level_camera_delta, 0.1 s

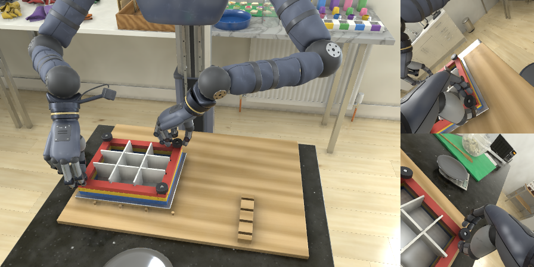R -294 554 543, -1 100 0, 7 0 -100, 31, tips 15 23 124, 24 68 125, 7 69 126, -10 42 56, -22 41 51. L -73 556 668, 1 100 0, 98 -1 -19, 28, tips 17 -24 124, 24 -67 125, 6 -68 125, -10 -43 56, -22 -41 51. Base. Camera 635, -1 62 78, 100 2 0

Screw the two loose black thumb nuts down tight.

R499500500500450499499t500501500i500500500m500500499r500498506l500498505 L500499500500449500498t500498500i500500500m500500500r500500500l500500500 B500500500
